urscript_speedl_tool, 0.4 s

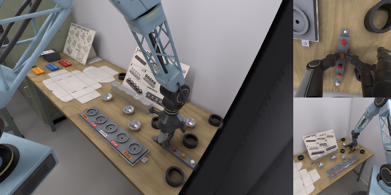R 116 599 505, 0 100 0, 61 -1 79, 11, tips 0 -18 176, 30 109 169, 0 16 178, -30 109 169. Camera 1487, 2 58 82, 100 -4 0

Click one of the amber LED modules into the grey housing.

speedl(in_tool([0.000, 0.000, 0.000, 0.00, 0.00, 0.00]), a=5)
rq_move(222)
set_thumb([0.000, -0.020, 0.002])
set_index([0.000, 0.005, -0.003])
set_middle([0.000, 0.024, 0.003])
set_ring([0.000, 0.005, -0.003])
